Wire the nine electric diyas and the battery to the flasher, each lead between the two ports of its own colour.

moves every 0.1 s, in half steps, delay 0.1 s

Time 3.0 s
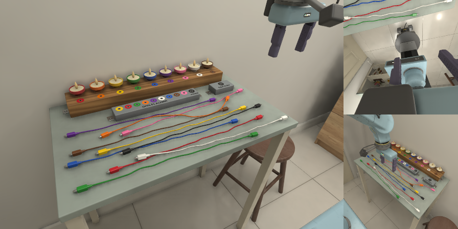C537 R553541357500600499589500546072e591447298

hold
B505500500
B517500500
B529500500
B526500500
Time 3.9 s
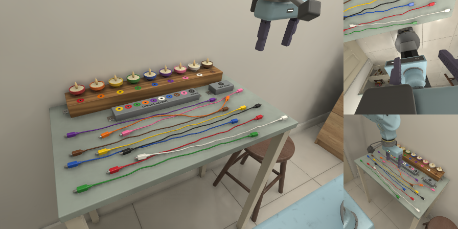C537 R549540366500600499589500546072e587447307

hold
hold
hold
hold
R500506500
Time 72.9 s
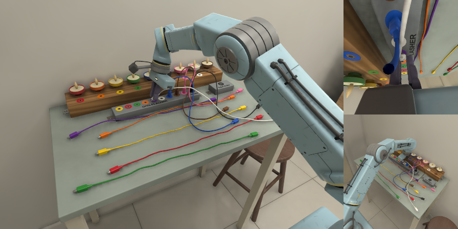C537 R484604414476596483555499417011e536536354

hold
hold
hold
R500488500507498494500
R502478501514492486500
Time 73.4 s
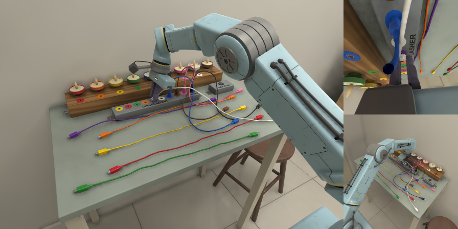C537 R484603414477596483555499417010e536536354

R502474501525486475500
R502480501532482467500
R502480501537480465500
R504478501537480465500
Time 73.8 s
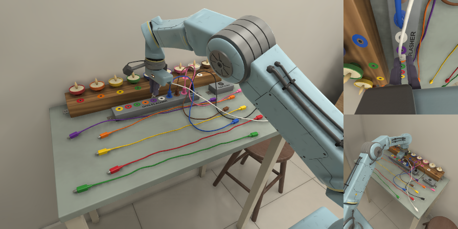C537 R484598414500600505566504425010e529534345

R507480505537482465500
R509482505538480463500
R512488507536480462500
R513492510535482464500
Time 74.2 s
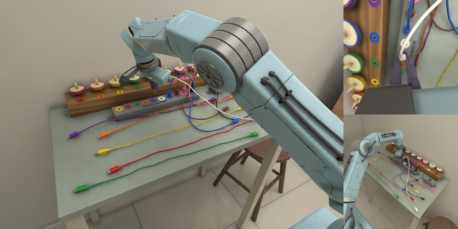C537 R486594415523592533578504437010e522533333

R515502510535482466500
R514510508531484471500
R510516506517490483500
R509516505
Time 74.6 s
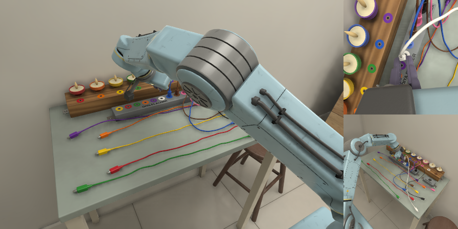C537 R489596417534577554585499447010e516535324

R507510505
hold
hold
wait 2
R501510498501502498500
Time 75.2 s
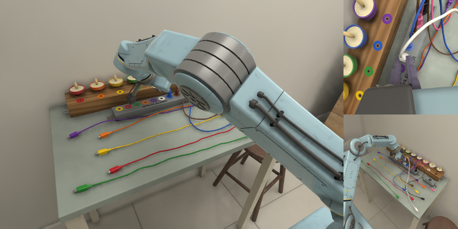C537 R490597418534577554585499447010e516536325

R501520498
R500524500
R502520501
R500518500
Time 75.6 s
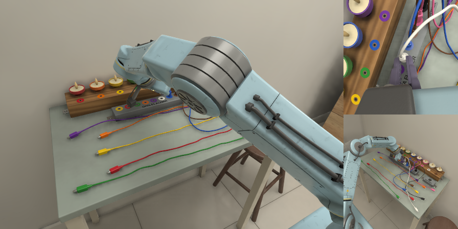C537 R490601418536576554584499446010e515538325

R500516500
R500518500
R500524500
R500528500
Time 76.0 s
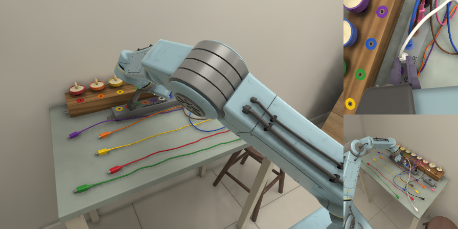C537 R490604418535576554584499446010e514539325

R500532500498500499500
R500528500
R500524500
R500512500
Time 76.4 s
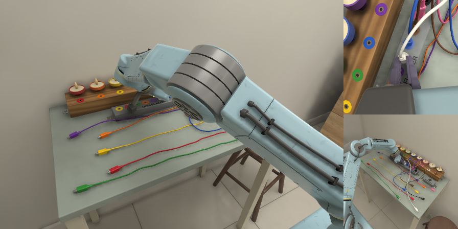C537 R490605418536575556584499446010e513540324

R500498500
R500496500
hold
hold
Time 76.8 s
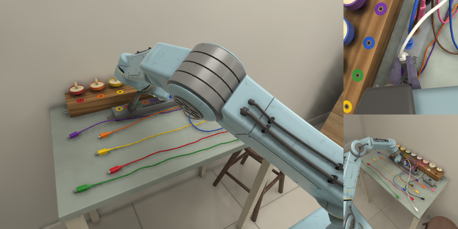C537 R490605418536576554584499446010e514539325

R500496500500500500510
R500496500500500500504
hold
hold
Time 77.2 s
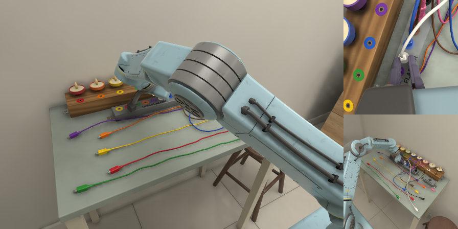C537 R490604418535576554584499446015e514539325

R498494495
R491484486
R483468476500500500503
R478450468
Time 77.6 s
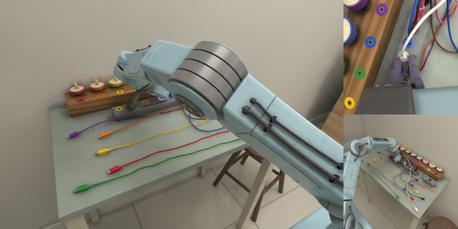C537 R489603416536576554584499446015e514538324

R476430467493502506500
R473412470481508521500
R470408473472512532500
R458416469468514537500
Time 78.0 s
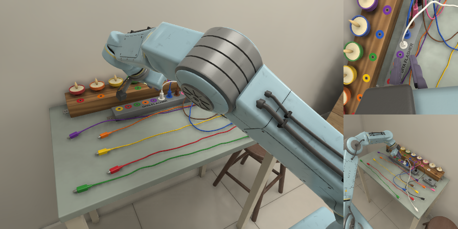C537 R484588410532582548583501444018e518532322

R441434460465516540500
R427458455463516541500
R421480450463516541500
R416494446464516542500
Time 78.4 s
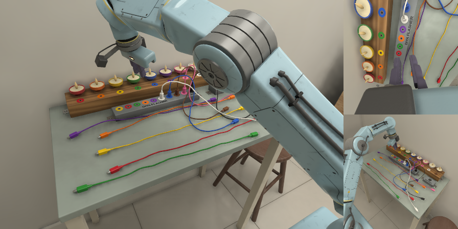C537 R472574401510597524574508434018e523529330

R416506446464516542500
R417518448464514542500
R419530449464514542500
R424540451464516542500
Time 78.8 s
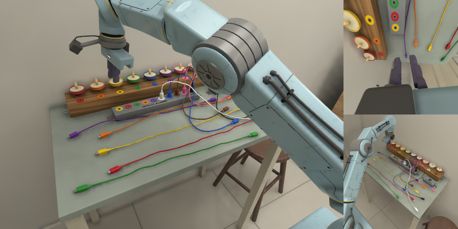C537 R452575388478597495562510422018e523533335

R429552455463516541500
R437566463463516541500
R451574470465516540500
R464578477468514539500
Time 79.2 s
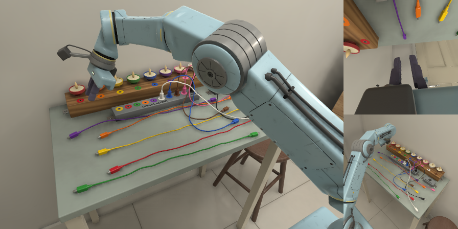C537 R438587379449582475549505413018e524534338

R475572486475512531500
R486560492484508519500
R491546495492504510500
R496534499
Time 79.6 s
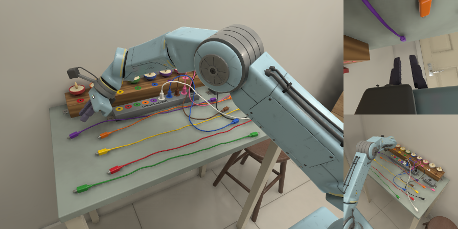C537 R433601376432566468543499410018e525537342

R498520499
hold
hold
hold
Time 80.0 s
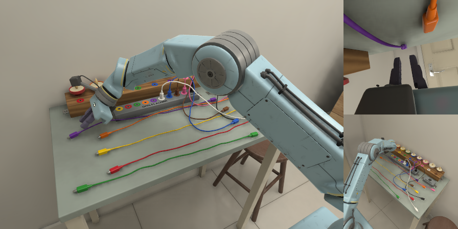C537 R433604376432566468542499409018e525538343

R486508492499492502500
R472516485499484502500
R468522483499482502500
R474522484499484502500
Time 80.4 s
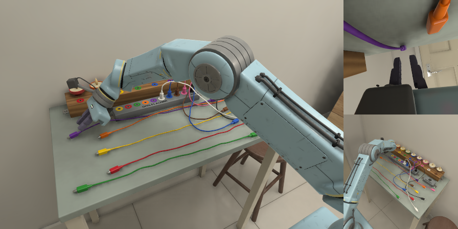C537 R429607374434565462549499413018e521545345

R483522489499490502500
R488520493
R494512498
R496510499
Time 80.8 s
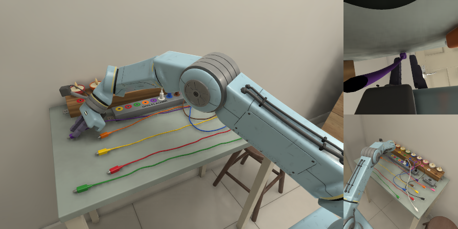C537 R425611371436564458554500416018e519551345

hold
hold
R500500500500500500482
hold
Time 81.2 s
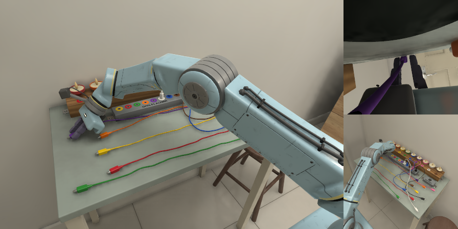C537 R425612371436564458554500416018e519551345

hold
hold
hold
hold
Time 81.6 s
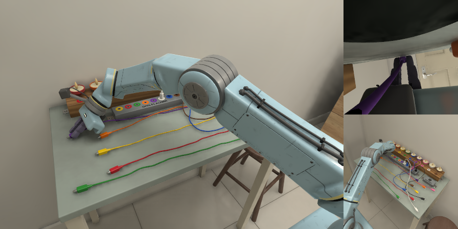C537 R425612371436564458554500416011e519551346

hold
hold
R503484499501498498500
R506466500504498495500
R514444503514496486500
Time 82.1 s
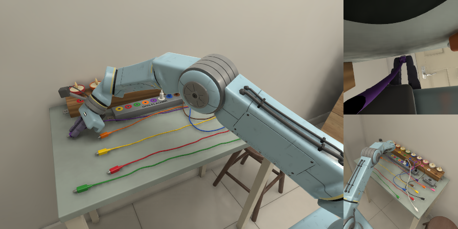C537 R426608371437566459555500416011e519549345

R522430509525492475500
R534418517535490466500
R549416530539488461500
R561420541539488459500
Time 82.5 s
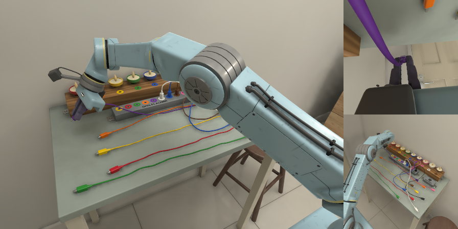C537 R433592375457586472561506421011e519543339

R571430549539488459500
R577444556541488460500
R582454560542488458500
R584468560540488458500
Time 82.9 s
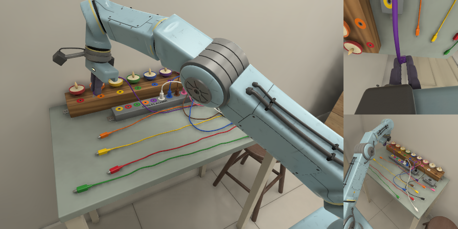C537 R447580386482598494569509429011e519542338

R588482560539488459500
R593498564541488460500
R593512564542488458500e498466450
R589534564540488458500e488484448
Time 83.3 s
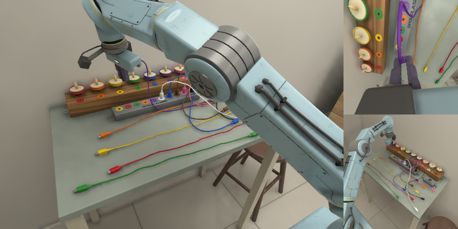C537 R468577401513595528579507439011e520534330

R578552558539488459500e481496454
R560562549535490464500e476512463
R539564537528492472500e472526474
R522558526515496484500e476528489
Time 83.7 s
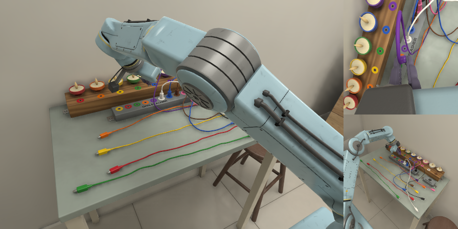C537 R481587410531581550584501445011e517534323

R512546518505498493500e487522501
R506534511
R502524507
R501512503
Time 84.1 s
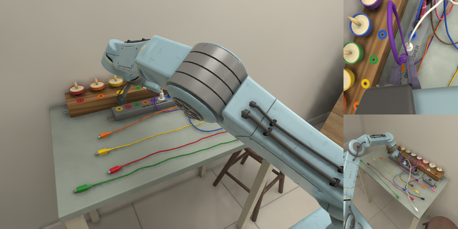C537 R483597414535577554585499447011e513539323

hold
R500500500
hold
R500502500497500501500
R499506502483500511500
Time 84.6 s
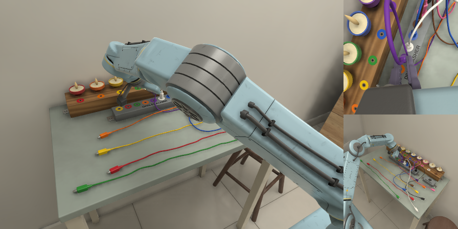C537 R483597414535577553585499447011e513539323

R501510503469500518500
R503512503475500514500
R498514499491500507500
R498518499
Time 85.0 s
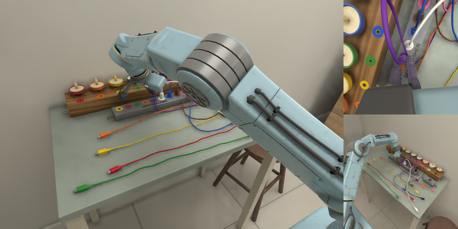C537 R483599415527587541585499447011e517537330

R502518501
R500516500
R498516499
R500518500
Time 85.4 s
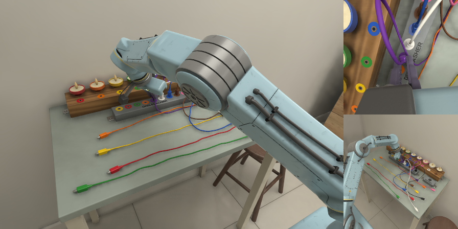C537 R483603415527588541585499447011e517539330

R500524500
R500528500
R500530500
R500528500
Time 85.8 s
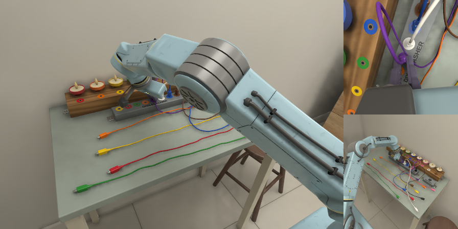C537 R483605414527587542585500447011e516539330

R500526500
R500512500
R499500502
R499498502
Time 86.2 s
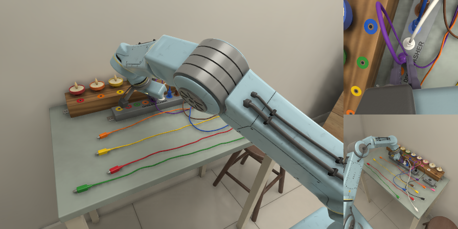C537 R483605414527587541585499447011e516539330

hold
hold
R500498500500500500510
R500498500500500500504
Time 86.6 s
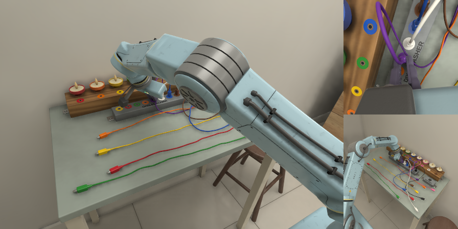C537 R483605414527588540584499446011e516539330

R497492497
R492482488
R483466478500500500503
R477450470
